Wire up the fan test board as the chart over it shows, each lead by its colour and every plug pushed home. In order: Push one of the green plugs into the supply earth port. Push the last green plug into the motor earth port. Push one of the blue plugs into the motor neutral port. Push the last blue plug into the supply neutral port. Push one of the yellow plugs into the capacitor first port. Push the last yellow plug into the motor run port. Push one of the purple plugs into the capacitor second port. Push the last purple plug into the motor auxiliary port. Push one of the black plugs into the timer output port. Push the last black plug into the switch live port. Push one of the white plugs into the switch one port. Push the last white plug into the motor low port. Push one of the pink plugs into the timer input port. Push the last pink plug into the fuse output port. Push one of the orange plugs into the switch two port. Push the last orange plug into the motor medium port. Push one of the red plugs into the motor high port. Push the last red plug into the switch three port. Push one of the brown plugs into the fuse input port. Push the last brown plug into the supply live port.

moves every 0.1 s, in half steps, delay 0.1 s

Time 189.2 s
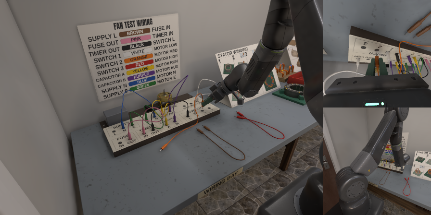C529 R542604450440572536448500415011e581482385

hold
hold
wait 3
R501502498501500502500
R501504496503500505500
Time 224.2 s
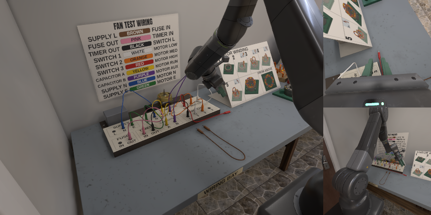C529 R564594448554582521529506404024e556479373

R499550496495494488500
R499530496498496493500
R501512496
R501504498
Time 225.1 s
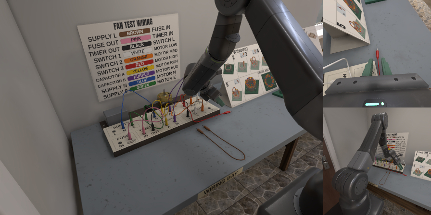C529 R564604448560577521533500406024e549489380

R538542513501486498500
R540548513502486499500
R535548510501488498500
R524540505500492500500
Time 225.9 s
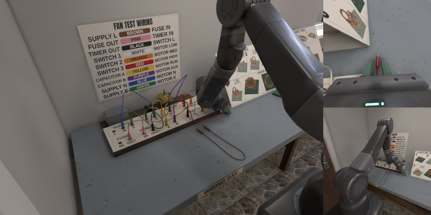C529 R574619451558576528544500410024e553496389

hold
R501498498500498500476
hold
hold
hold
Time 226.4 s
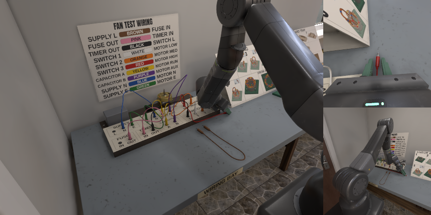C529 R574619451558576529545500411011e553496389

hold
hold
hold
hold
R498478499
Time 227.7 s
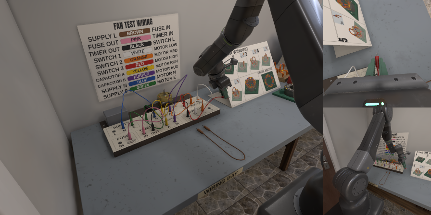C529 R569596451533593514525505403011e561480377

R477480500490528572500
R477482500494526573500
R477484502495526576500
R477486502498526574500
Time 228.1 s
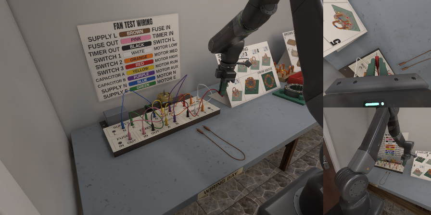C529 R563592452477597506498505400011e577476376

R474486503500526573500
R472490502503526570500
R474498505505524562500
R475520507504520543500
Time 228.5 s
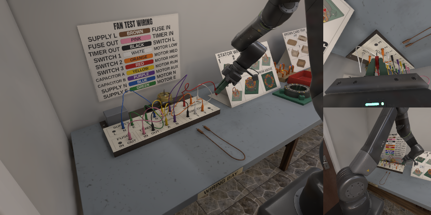C529 R558590453438577514480502402011e586476378

R477544506503512526500
R480556503501506513500
R484554499
R488538499
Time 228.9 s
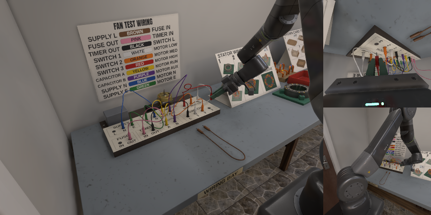C529 R553599455427565521472499404011e590483386

R492524498
R497510497
hold
hold
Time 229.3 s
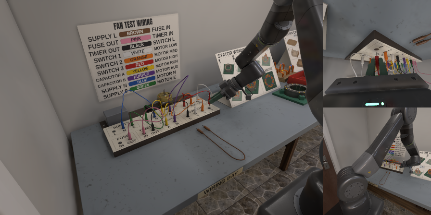C529 R552604455427566521472499404011e589487390

hold
hold
hold
hold
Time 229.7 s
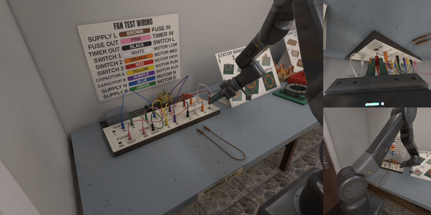C529 R552604455428566521472499404011e589487390

hold
R499498498
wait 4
R499506496503500503500
R499512496505500504500
R501516498503500503500
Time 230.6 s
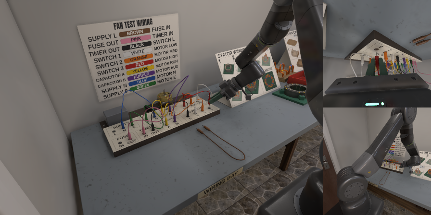C529 R552604455427565521472500404011e589487390

R501516498
R499518498
R499518498
R497520497499500498500
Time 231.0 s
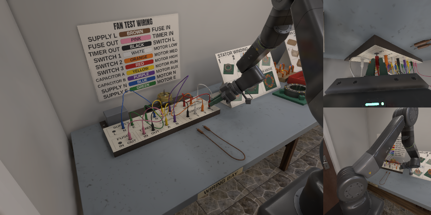C529 R552608455426563522472501404011e590490392

R497522497497500495500
hold
hold
R499504498501500498500
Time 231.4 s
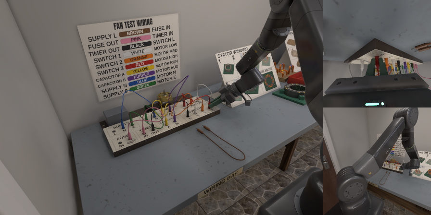C529 R552610455426564522472501404011e590491394

R501498496500500500500
hold
hold
R499498496500500500513
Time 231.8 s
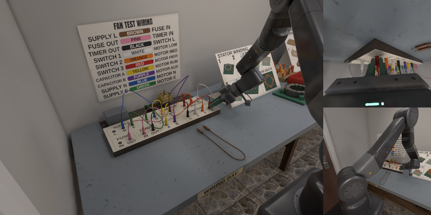C529 R552610455426564522472501404011e590491394

hold
hold
hold
R501494498
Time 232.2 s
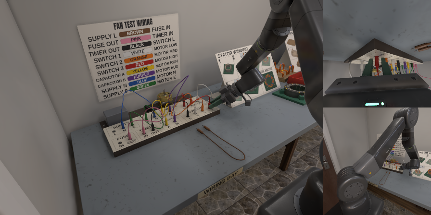C529 R552610455426564522472501404024e590491394

R500482500
R500462500
R499430498
R497400495500502500500
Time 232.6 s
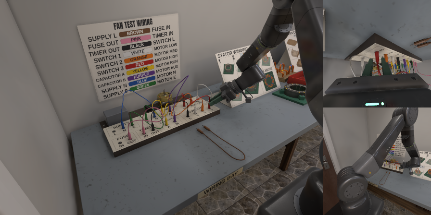C529 R552604455426564522472500404024e590489391

R496384491495508503500
R495384482489516509500
R490402464474534524500
R486424448459554536500
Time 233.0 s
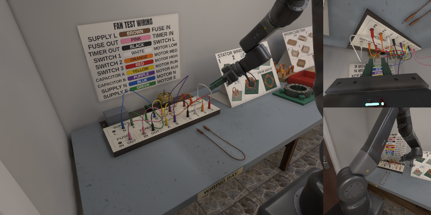C529 R551581452425561525463493407024e589475377

R485446442446566545500
R487460444440572551500
R488474449435572554500
R489486451434570556500
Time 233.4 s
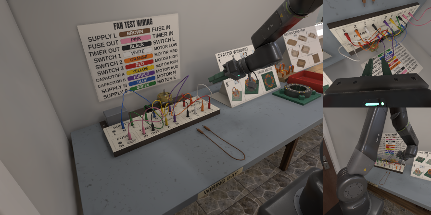C529 R548570441423549542436444448024e591465362

R490496454432568557500
R490506456432566557500
R490516456432564557500
R490524456429564559500
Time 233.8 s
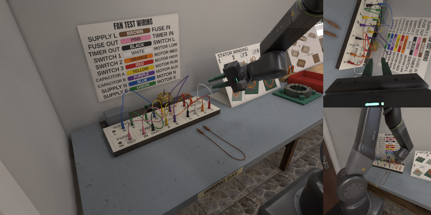C529 R546570431430542557459410516024e591462354

R490534456429564559500
R488544453430564557500
R488556453428564554500
R489566451429564553500
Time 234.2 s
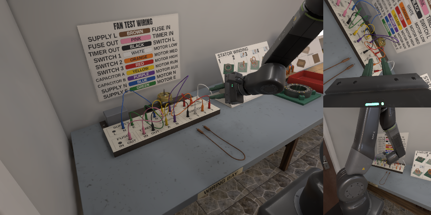C529 R544578422441547565518429568024e589461353

R490578449430562549500
R490586449434558542500
R490580454444548530500
R491568460457536521500
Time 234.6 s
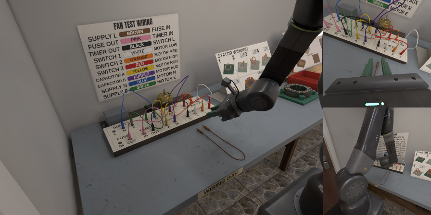C529 R542595411452562562567480571024e584466362

R494546471471524513500
R497528482483514508500
R499512489
R502504494498500499500
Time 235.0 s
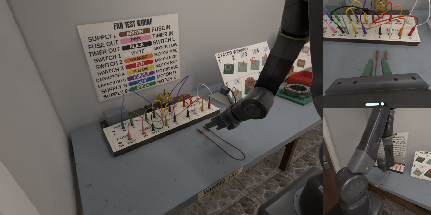C529 R540605406456569557579500561024e580471370

R501498498
hold
R500500500500500500500
R501500498
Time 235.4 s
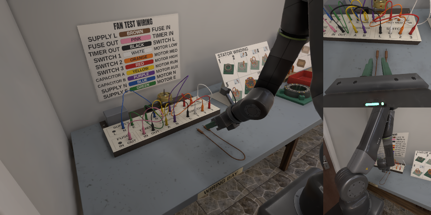C529 R540605406456570556579500562024e580471370

R500500500
R491510510
R481522522
R472536534
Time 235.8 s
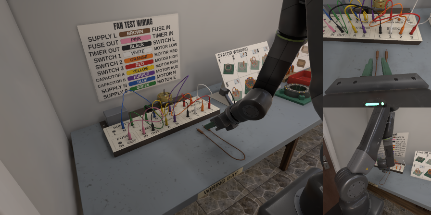C529 R539606408456570556579500562024e579472372

R469544537
R472544532
R481536522
R491526510
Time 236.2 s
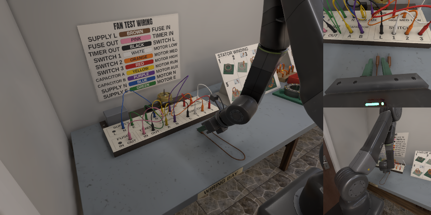C529 R533615415456570556579500562024e573481382

R497516503
R500506500
hold
hold
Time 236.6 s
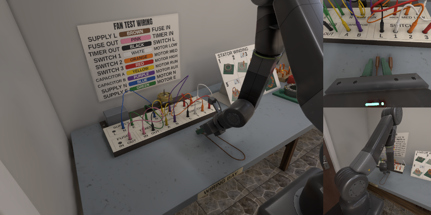C529 R532619416456570556579500562024e572485386

R501498498502500501476
hold
hold
hold
hold
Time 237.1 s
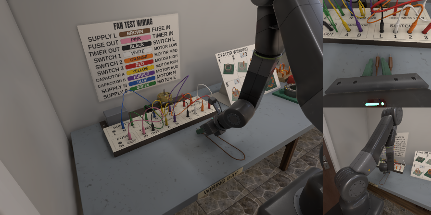C529 R532619416456569557579500562013e572485386

hold
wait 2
R501480496
R502460492
R501434482500498500500
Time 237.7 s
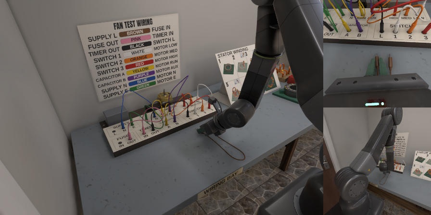C529 R532616416456569557579500562011e573481382

R494418469500494500500
R478414446504490501500
R461420424506484502500
R447428408507478504500
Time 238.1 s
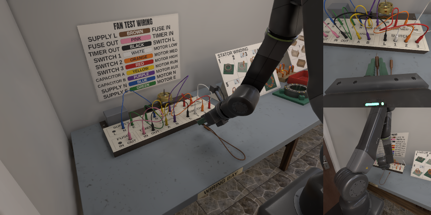C529 R531601409453569556576499565011e574469366

R436432403509474505500
R425438404511470505500
R415444411513466506500
R405454423516462501500
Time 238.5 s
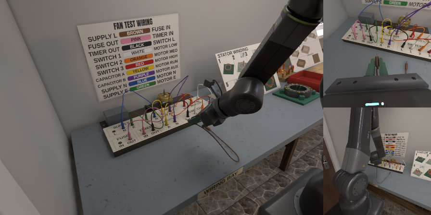C529 R517587390442564551564496577011e573459344

R398466436521456491500
R398476448531450478500
R405482461543446465500
R415486470551444454500
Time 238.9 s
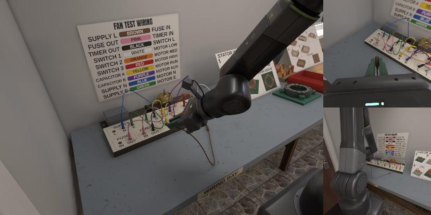C529 R497579375432561541536478591011e570457334

R423490478555446447500
R434496490552452448500
R443502496546456449500
R446506507545458444500
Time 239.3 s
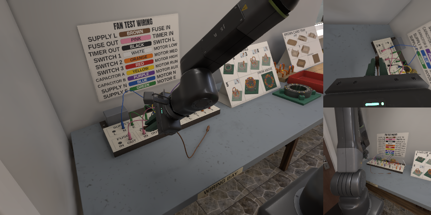C529 R480577371440569541486440579011e564457329

R443508517549456437500
R439514531549456429500
R437518540547458422500
R436522548541462422500
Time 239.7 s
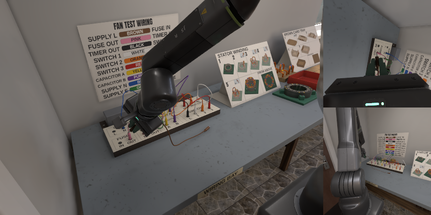C529 R467579375460576551435437543011e550462330

R437524553536466425500
R440528556528474431500
R445534555521482441500
R455542549515486456500
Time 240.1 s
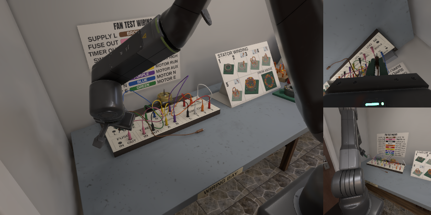C529 R453584386489576564403477510011e528476334

R472554540510492474500
R489560530505496489500
R498558522
R502544513500500500500
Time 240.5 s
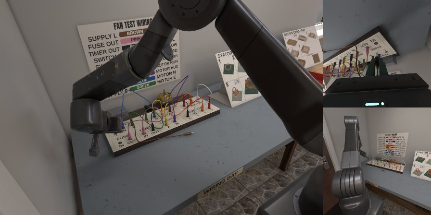C529 R446596395502572570400500503011e514490339

R504528507
R503514503
hold
R502500501
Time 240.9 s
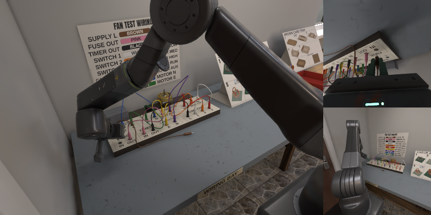C529 R446603397502572570400500503011e511495342

hold
hold
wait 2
R506496500
hold
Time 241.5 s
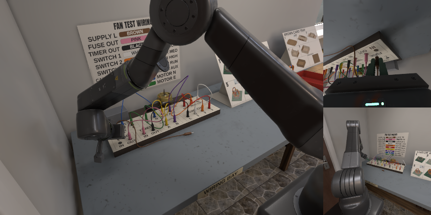C529 R446604397502572569400500503011e511495342

hold
R502498501
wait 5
R501504498502500499500
R501510496505500497500
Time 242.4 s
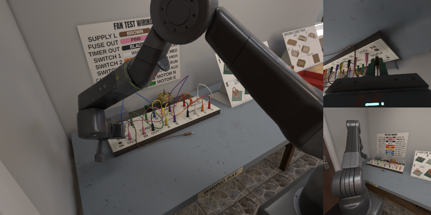C529 R446604397502572570400500503011e511495342

R501510496
R502508499
R504510499
R502512499
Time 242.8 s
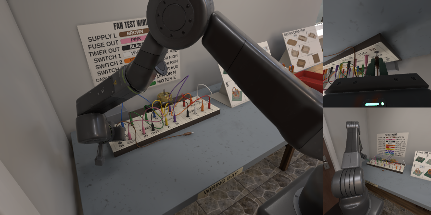C529 R446606397503570571400501503011e509497341

R502514499
R502518499
R502522501496500501500
R502520501
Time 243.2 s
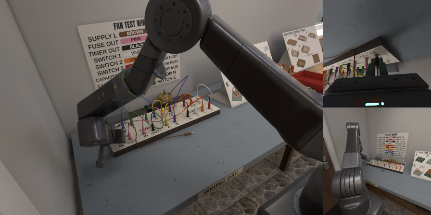C529 R446608397503570572400501503011e508498342

R504520501
R504514501
R502504499498500499500
R502498499
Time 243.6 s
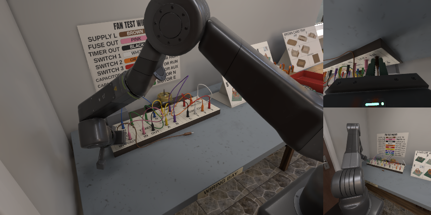C529 R446610397502570571400501503011e507499342

R502498499500500500500
hold
hold
R502498499500500500513
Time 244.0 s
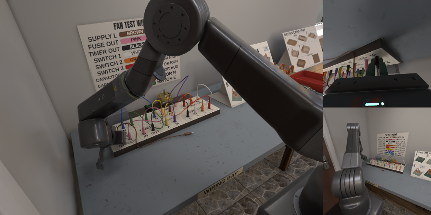C529 R446610397503570571400501503011e508499342

hold
hold
hold
R503494497
R503482490
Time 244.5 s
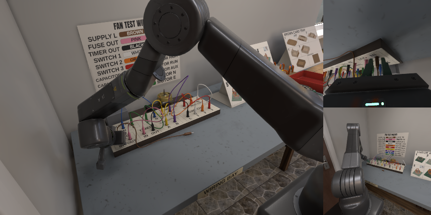C529 R446610397503570571400501503024e508499342

R501466482
R500438465
R501412452
R505396447499504502500
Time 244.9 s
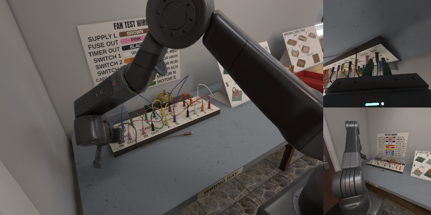C529 R446600391503570571400501503024e512491337

R511394453500510508500
R529404473502528523500
R547422495501548540500
R559442513502566552500
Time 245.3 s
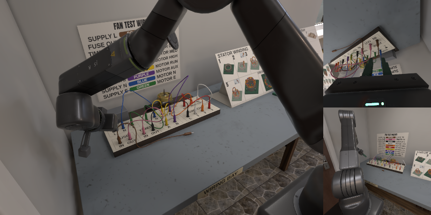C529 R448581384504570571401493512024e520482332

R562456522506578560500
R560468523507582562500
R556476522509582565500
R552484521511582563500
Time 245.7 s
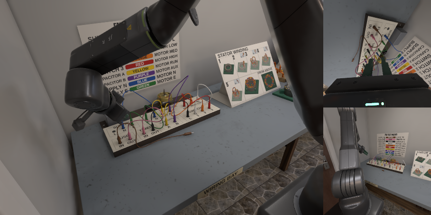C529 R461571387512571569433454558024e529474332

R550490521514584562500
R551498519516584561500
R549504518517584559500
R549508518519584557500
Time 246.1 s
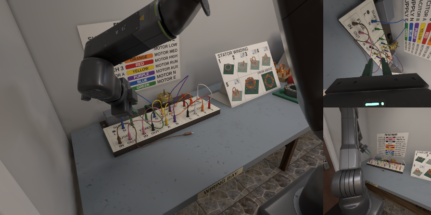C529 R473570392521572566513431571024e534472335

R549514518522586554500
R549522518523586552500
R549530518525588551500
R550538521528588548500
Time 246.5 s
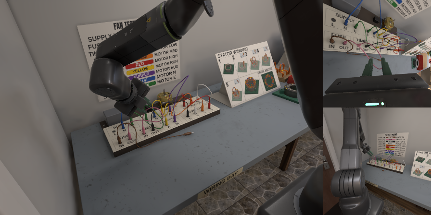C529 R481573396531573561569439539024e535472338

R550544521529588544500
R554552522533588538500
R556562522534588535500
R558570523535584529500
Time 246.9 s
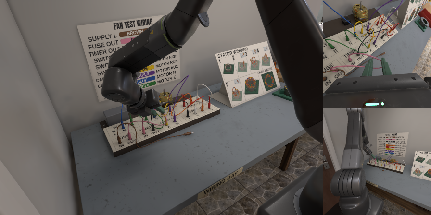C529 R493585401547572551588468464024e530479348

R558574523535578522500
R553570519529566516500
R546560515522550510500
R533540509515532504500
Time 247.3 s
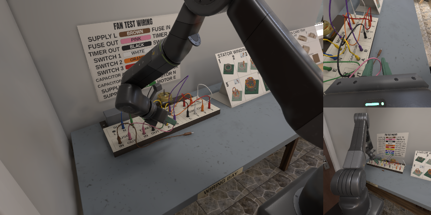C529 R504600406560570539559494419024e526489359

R521524506510520503500
hold
R506502500
hold
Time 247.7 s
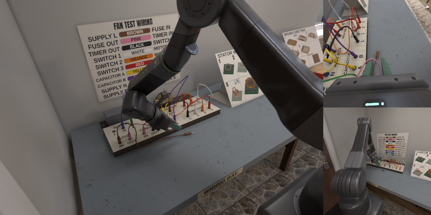C529 R508605407563569535548500412024e525491361

hold
hold
R491486493
R475470487
